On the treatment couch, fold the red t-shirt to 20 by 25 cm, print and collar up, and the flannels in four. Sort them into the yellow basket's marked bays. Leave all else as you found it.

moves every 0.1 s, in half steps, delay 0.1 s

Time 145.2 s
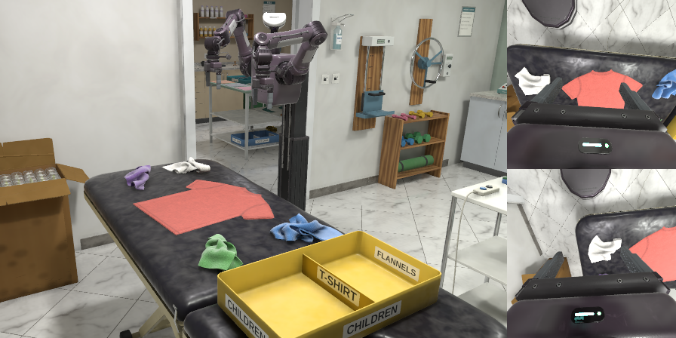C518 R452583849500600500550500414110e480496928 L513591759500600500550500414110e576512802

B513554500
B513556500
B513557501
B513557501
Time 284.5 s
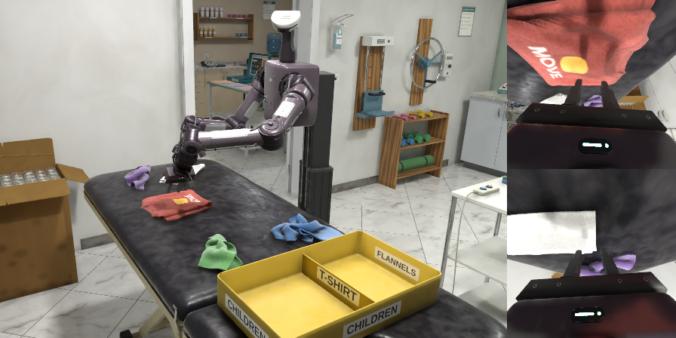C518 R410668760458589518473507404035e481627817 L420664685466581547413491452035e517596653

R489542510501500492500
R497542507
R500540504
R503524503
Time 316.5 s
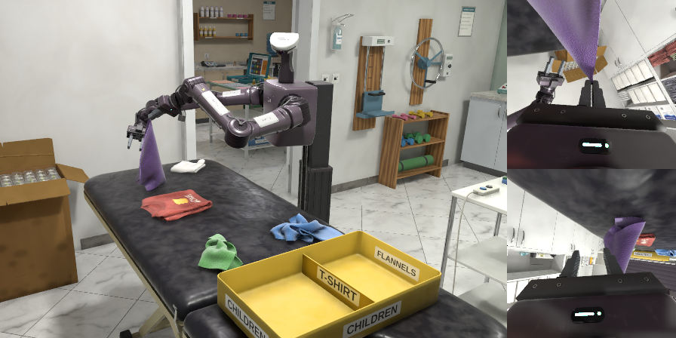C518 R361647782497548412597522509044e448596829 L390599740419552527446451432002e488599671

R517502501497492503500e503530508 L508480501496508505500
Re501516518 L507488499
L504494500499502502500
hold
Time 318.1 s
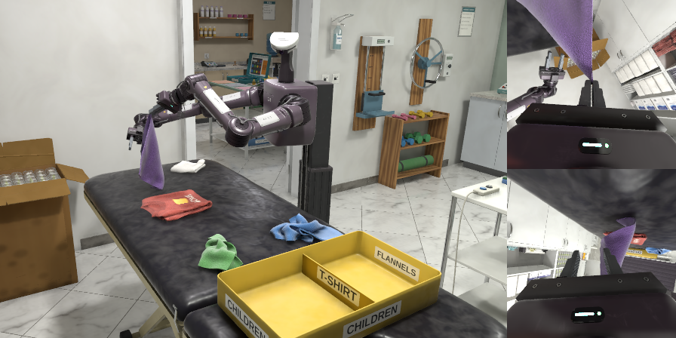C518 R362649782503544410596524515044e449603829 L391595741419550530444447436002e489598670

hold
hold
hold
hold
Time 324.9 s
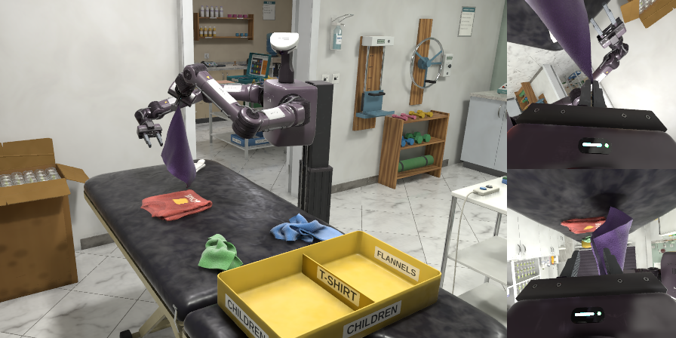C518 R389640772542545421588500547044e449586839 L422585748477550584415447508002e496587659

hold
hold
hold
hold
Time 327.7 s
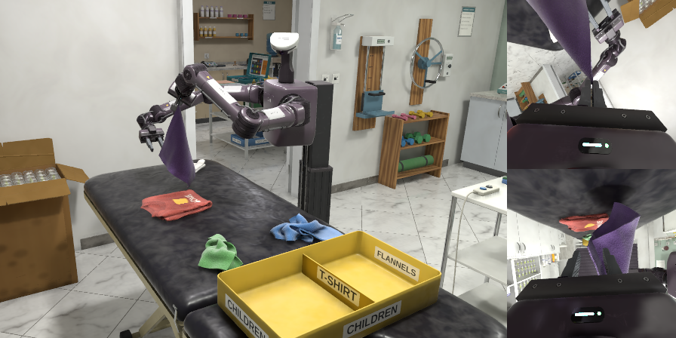C518 R393643762541542419589500545041e449587840 L422585748477550584415447508002e496587659

R526512455496502498500
R520506469
R511502485
R506498496
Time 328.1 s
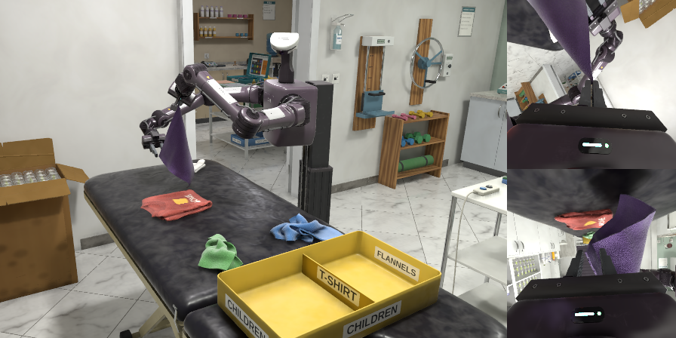C518 R398646752541539417590500544030e449590839 L422585748477550584415447508002e496587659

hold
hold
hold
hold
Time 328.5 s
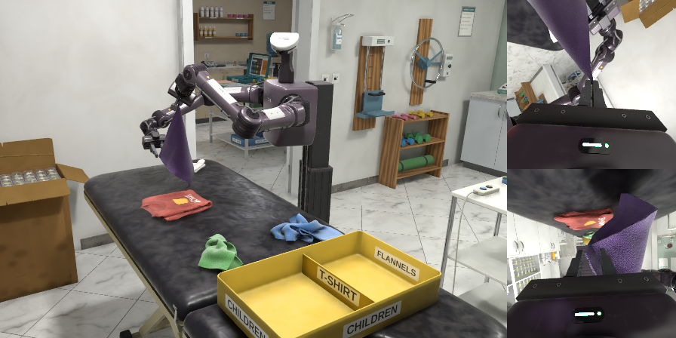C518 R398646751541539417590500544030e449590839 L422585748477550584415447508002e496587659

hold
R502498501
hold
R504498502
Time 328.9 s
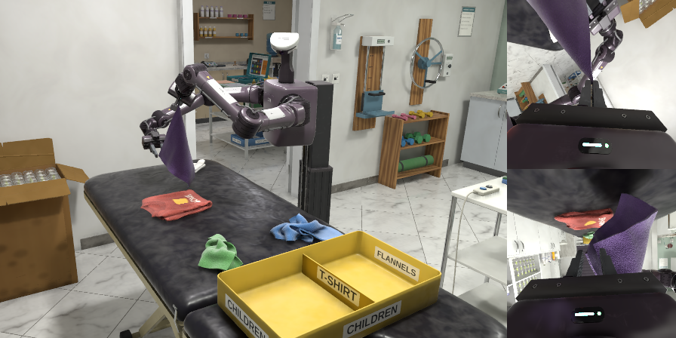C518 R398646751541539417590500544030e449590838 L422585748477550584415447508002e496587659

hold
hold
hold
hold
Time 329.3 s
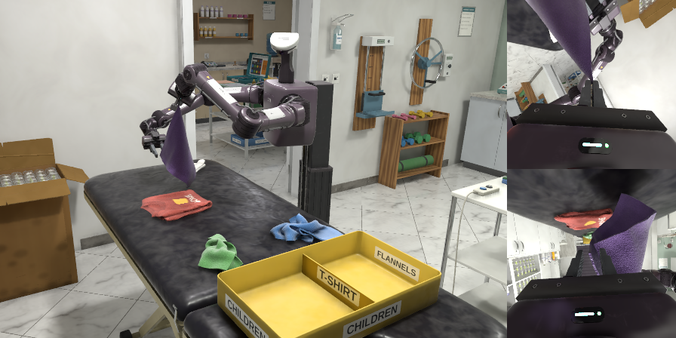C518 R398646751541539417590500544030e449590839 L422585748477550584415447508002e496587659

hold
R503498499500500500470
hold
hold
R504498502
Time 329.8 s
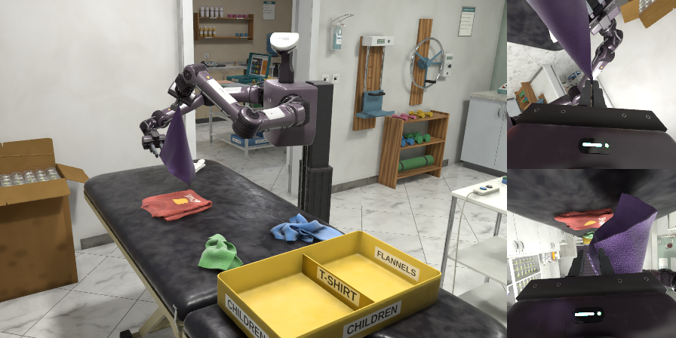C518 R398646751541539417590500544018e449590838 L422585748477550584415447508002e496587659

hold
hold
hold
hold
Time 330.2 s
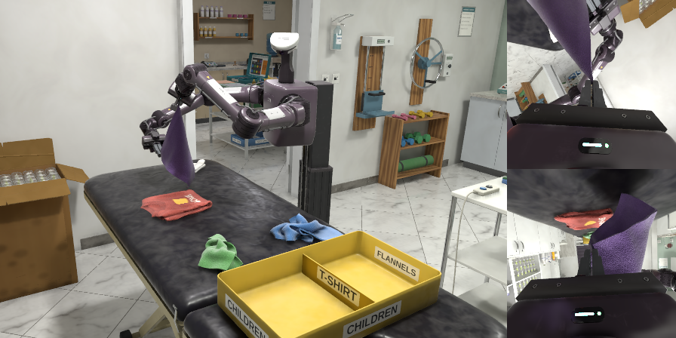C518 R398646751541539417590500544003e449590838 L422585748477550584415447508002e496587659

hold
hold
hold
hold
hold
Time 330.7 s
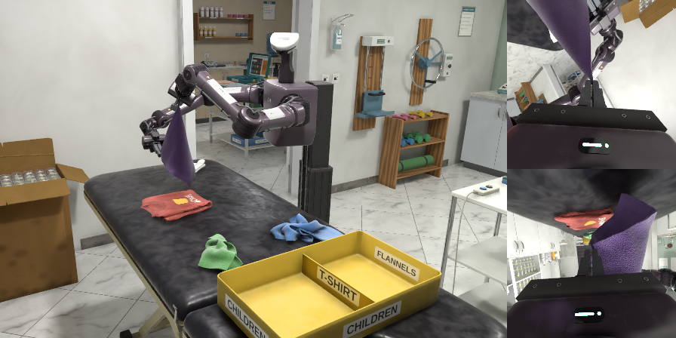C518 R398646751541539417590500544003e449590838 L422585748477550584415447508002e496587659

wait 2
R498496504501500503500 L501500498496506505500
R495492507502502505500 L498500495492512509500e496468505
R490488509505504509500 L492500492487516516500
R488486512507504509500 L490500489482520521500
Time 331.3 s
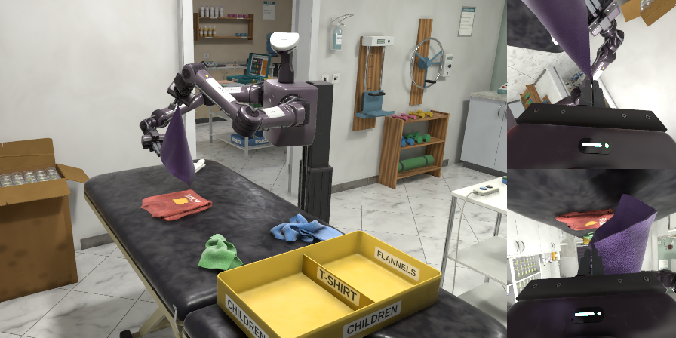C518 R397645752540540418590501544003e449589839 L421586747479551583418445513002e496584660

R486484513506504511500 L490502487482522521500e494448515
R485486515507504509500 L490504487482522521500e498442514
R484484513507504509500 L490502487482522523500e498442519
R484484513506504511500 L490502487482522523500e497446523
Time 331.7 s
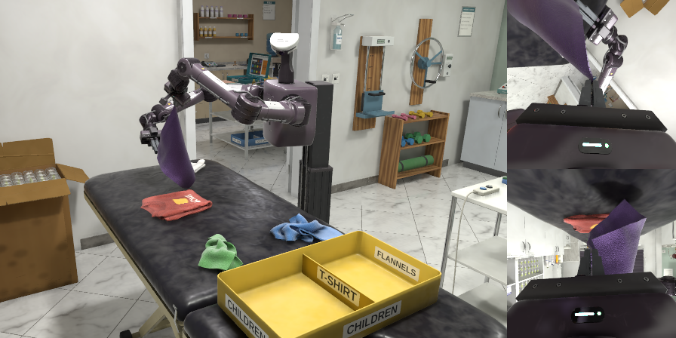C518 R393643754534547419591506541003e450584840 L418586744484559579431436533002e495573662

R486484513506504511500 L491504485482522521500e493454525
R485482515507504509500 L490504487482522521500e492460529
R486486513507504509500 L490504487482522521500
R486484513505506509500 L489502484482522523500
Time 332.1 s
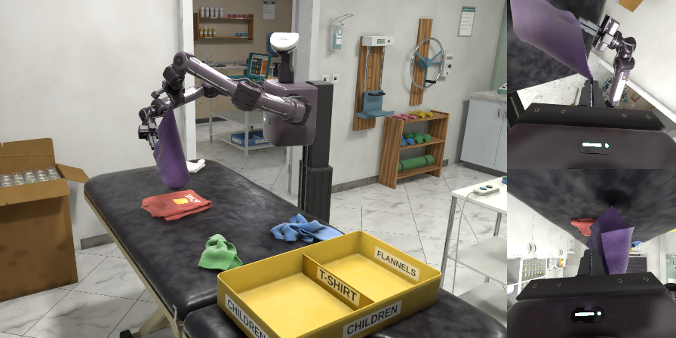C518 R389639757528553420591511539003e450579841 L415587741486567573449432553002e495563667

R486482513505504509500 L491502485482522523500
R485484515506504511500 L494504484482522521500
R485482515506504511500 L492506483482520521500
R484482517507504509500 L492506483482522521500
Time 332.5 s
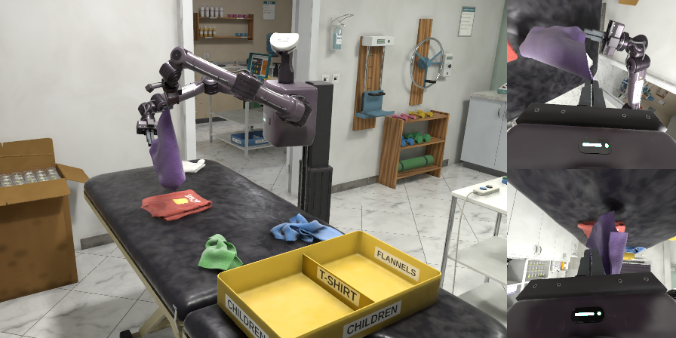C518 R385636760521559422592516537003e451575842 L412588738487574565471434569002e494555672

R484482517507504509500 L490506483482522521500
R485482515506506511500 L490506483482522521500
R485482515506506511500 L492506483483522523500
R485482515507504509500 L491508485483522523500
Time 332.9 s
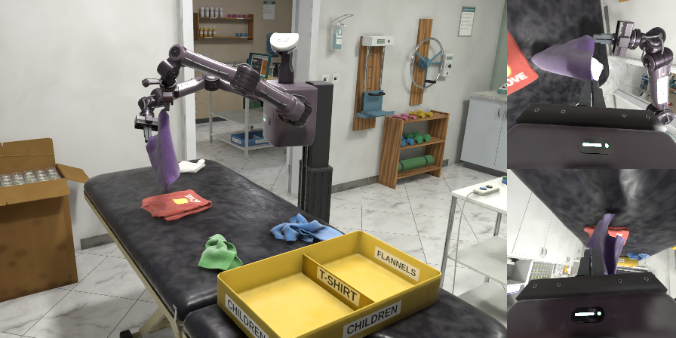C518 R381633764514564424592521534003e452570843 L409590734485580558493441581002e494550677

R486480513507504509500 L490508483482522521500
R486480512507504509500 L489508484482522521500
R488480512507504509500 L488508486482520521500
R488478512506504511500 L488510486482522521500
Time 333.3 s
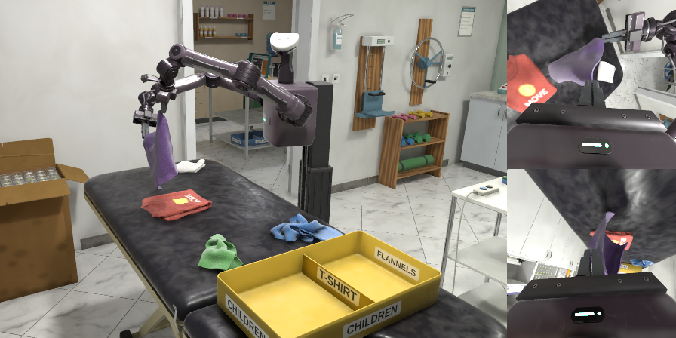C518 R377629767507568427591526533003e453566843 L406592731480585550517453587002e495547679

R488478512506504511500 L488510486482522523500
R488476512507504509500 L488510486483522523500
R491474511507504509500e499494493 L488512486484522522500
R490476509507504509500e498498495 L487512486482520521500e494504504
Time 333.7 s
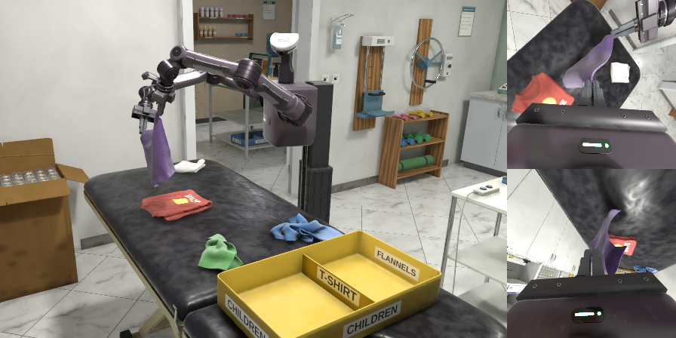C518 R373624770499572430590531531003e455562843 L403594728474587542538469587002e496546679

R489476510507506509500e499496491 L486512487482520521500
R489476510507504509500 L487514490482522521500
R489474510506504511500 L487512490482522523500
R490476509506504511500 L485510489483522523500
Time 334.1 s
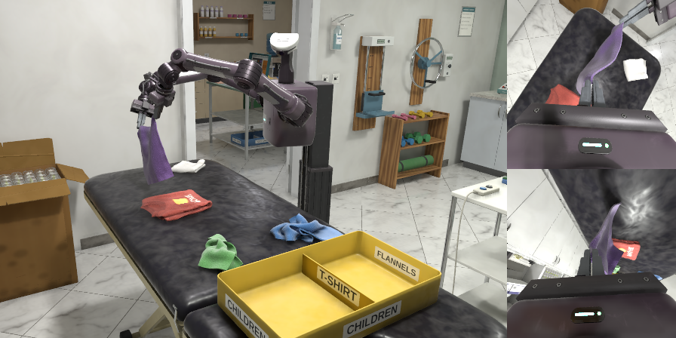C518 R370619773492575434588536530003e456560844 L399598725466587535555488582002e497546678

R491476507507504509500 L485508489484522522500
R491478505507504509500 L485508489482522521500
R489478504506504511500e497500492 L484510491482522521500
R491480505507504509500 L485510494482522521500
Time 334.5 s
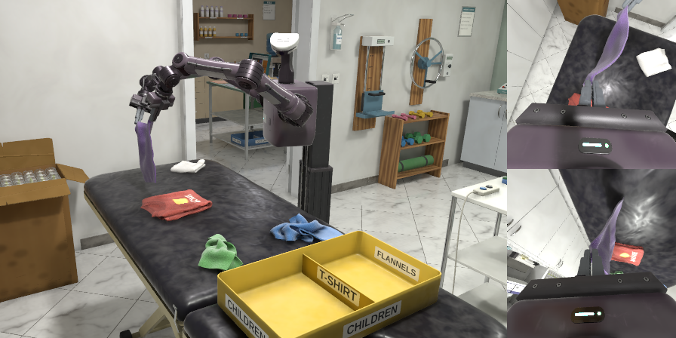C518 R367614774484577438586542529002e457556843 L395600723458586530569509572002e498545677

R491480507505506509500 L485510494482522523500
R491478505506506511500 L486510492483522523500
R492476503506504511500e497498488 L486508492484522522500
R492476503507504509500e494502484 L486508492482520521500
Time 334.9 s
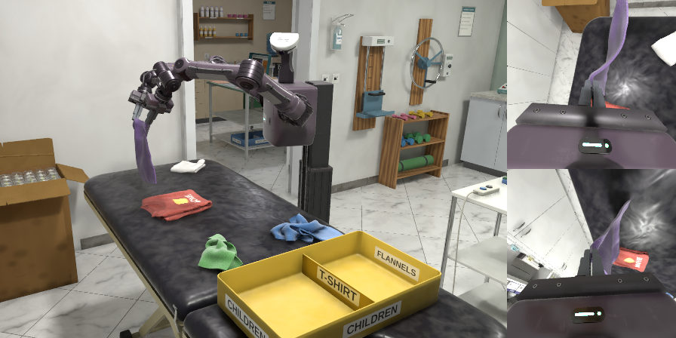C518 R364610776476578442584547528002e458554843 L391602722449582527577530557002e499545675

R492482503505504509500 L485508496485520520500
R493484501505504509500 L486508496486518518500
R495486502504502506500 L491506496487514514500
R499490502503502503500e493506486 L494502498492510509500
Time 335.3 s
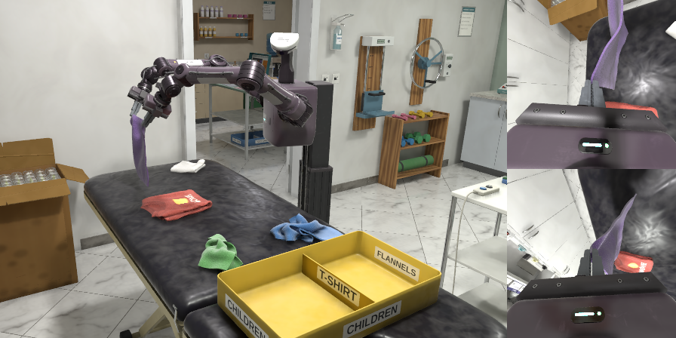C518 R362606776469579447581551528002e459553843 L387605720441577525579547540002e499546674

R502492501501502503500 L498500499498506506500
R502496501
hold
hold
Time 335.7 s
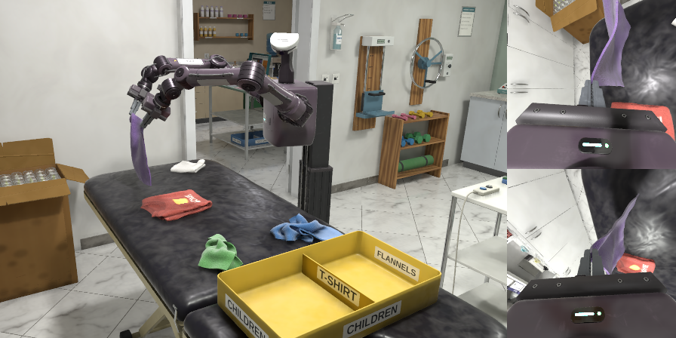C518 R361605777467579448581552528002e458553842 L386605720439575526578552534002e500547673

hold
hold
R504500500
R505500498
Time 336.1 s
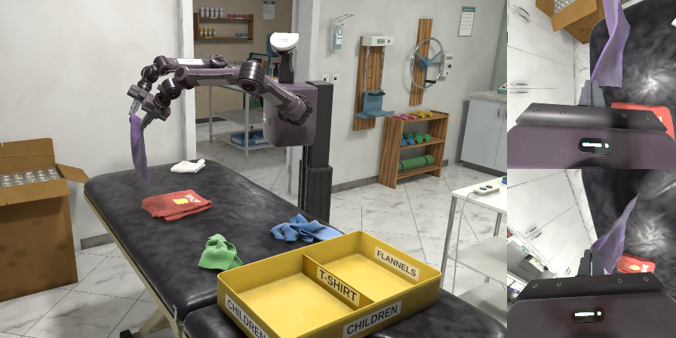C518 R361605777467579448581552528002e458553842 L386605720439575526578552534002e500547673

hold
hold
hold
hold
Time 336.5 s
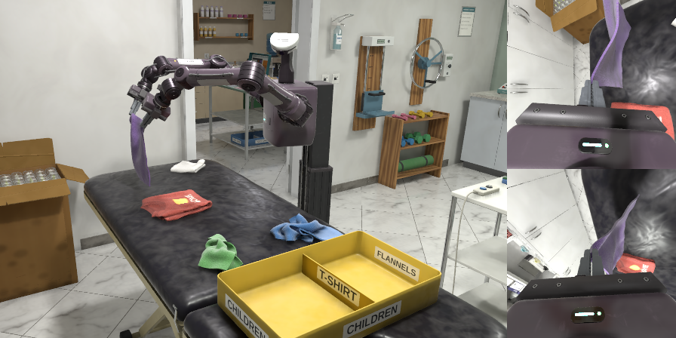C518 R361605776467579448581552528002e458553842 L386605720439575526578552534002e500547673

hold
hold
hold
hold
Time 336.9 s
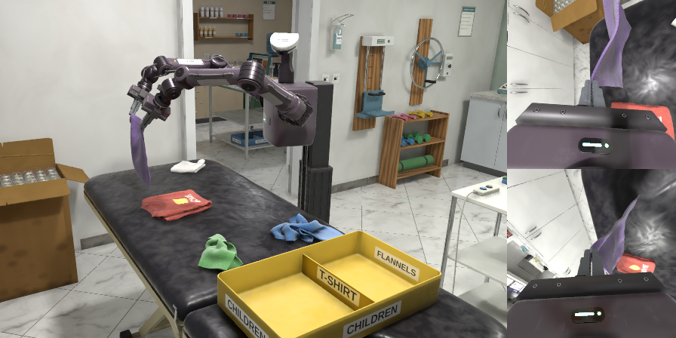C518 R361605776467579448581552528002e458553842 L386605720439575526578552534002e500547673

hold
hold
hold
hold
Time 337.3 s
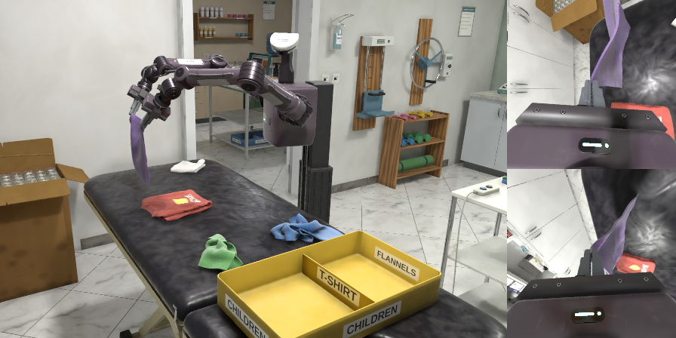C518 R361605776467579448581552528002e458553842 L386605720439575526578552534002e500547673

hold
hold
hold
hold
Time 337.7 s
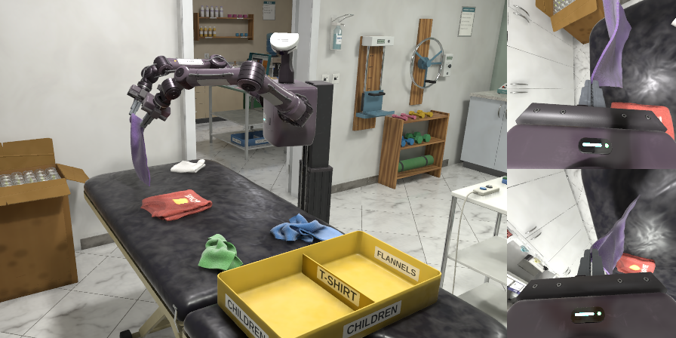C518 R361605776467579448581552528002e458553842 L386605720439575526578552534002e500547673

hold
hold
hold
R489514495 L490504487497500501500
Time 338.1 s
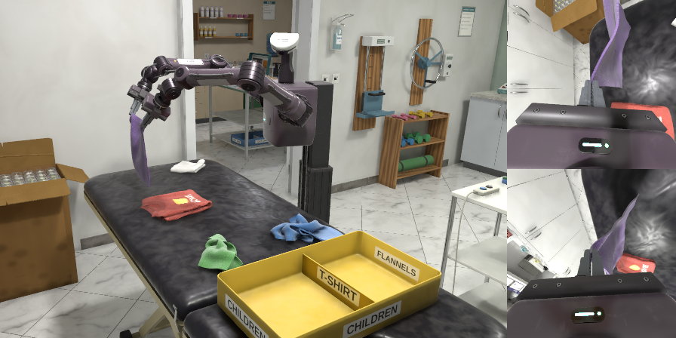C518 R361605776467579448581552528002e458553842 L386605720439575526578552534002e500547673

R476532490 L479512478
R477550488502500501500 L481528479
R488562493 L493542486501500498500
R515564504502500496500 L519554502502500494500
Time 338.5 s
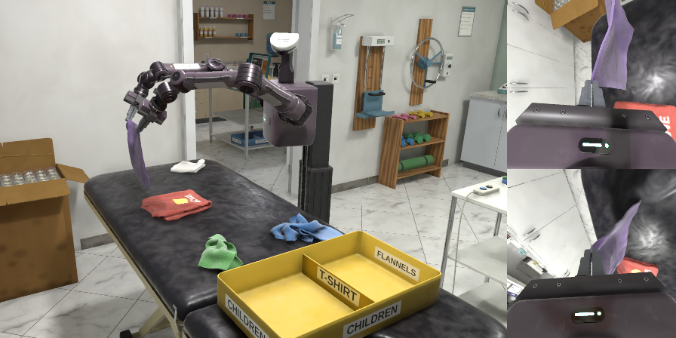C518 R356614774467579449581552528002e455557838 L382610717439575525578552534002e497549674

R540562517503500493500 L545562517503500493500
R551554522504500491500 L559558525504500491500
R553550523505500489500 L561554524505502489500
R553548523506500487500 L560552523506502487500
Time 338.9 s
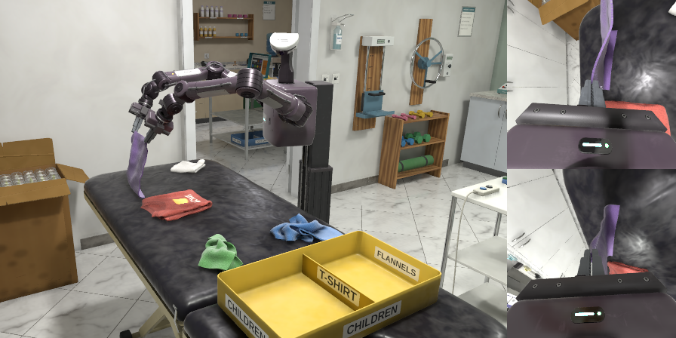C518 R364627778472582450584546529002e455561844 L391623720444578527581546535002e498552670

R556548522506500487500 L560550523507500488500
R558544523506500487500 L562548527506500487500e502510490
R561540524506500485500 L567548527506500487500e501510492
R561540526506500485500 L566546528506500485500e499514491
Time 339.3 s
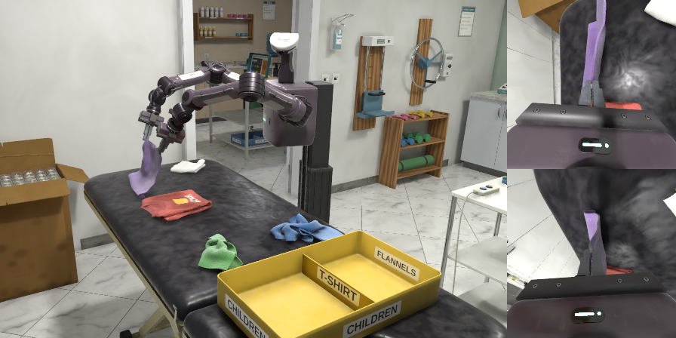C518 R376638783480586454588537531002e457563852 L404634726451582531585537537002e500555666

R561542526506500485500e502518516 L565548526507500483500e497518492
R561542524507500483500 L563548525507500483500e496518494
R561542524507500483500 L563548525507500483500e496518494
R556536522507500483500 L560542523507500483500
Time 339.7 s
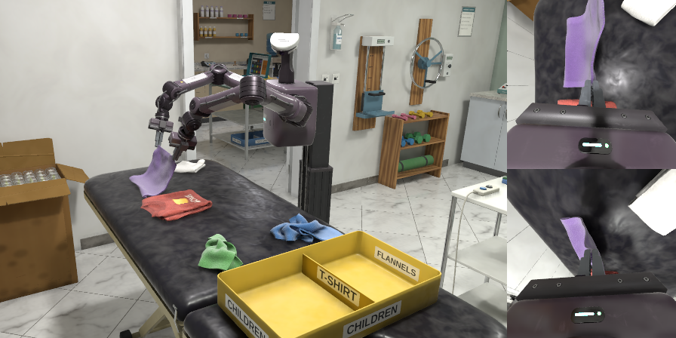C518 R389647789490590458591525532002e460566857 L418645732461585535589525539002e500558663

R552530520506500485500 L554536521506502485500
R543524516506498487500e498516506 L545528517506502487500
R533518514504500491500e497516503 L534520512504500491500
R518510508502500494500e495508496 L518510508
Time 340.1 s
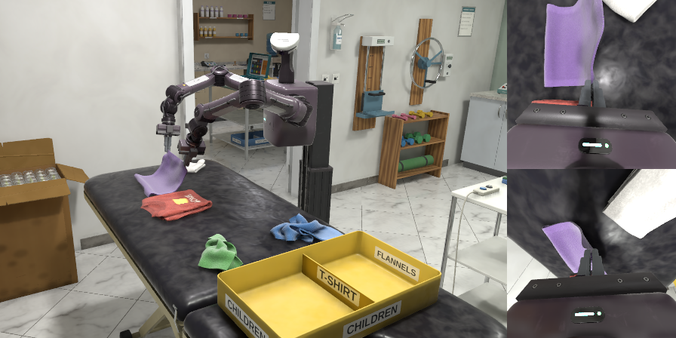C518 R399654793499593462593514533002e461568861 L428653736470587539591514539002e500561662

Re493504491 L507504503501500498500
hold
hold
hold
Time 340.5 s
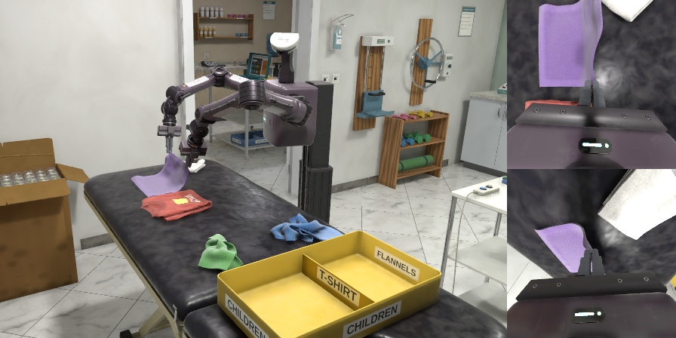C518 R400655794501593463593512533002e461569861 L429654737471587539591512539002e500562662

hold
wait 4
R489492491 L487492490499498502500
R470488483498498504500 L469488480498498504500
R453490473498496506500 L451490472498496506500
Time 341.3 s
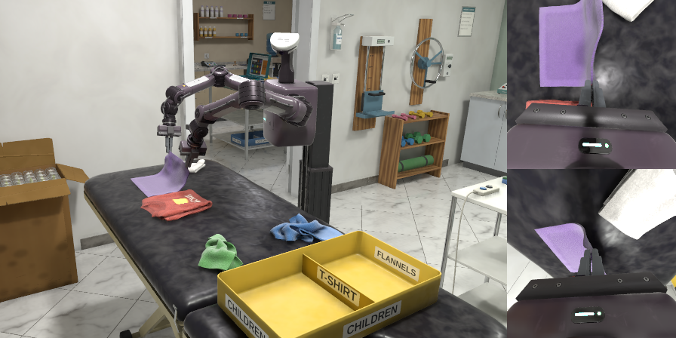C518 R399654793501593463593513533002e460569860 L428654736471587539591513540002e500562662

R442496468497496507500 L439498465497496507500
R436506466497496507500 L435506463496496509500
R437516469497496507500 L437514464498494510500
R441524470496496509500 L439524465497494507500
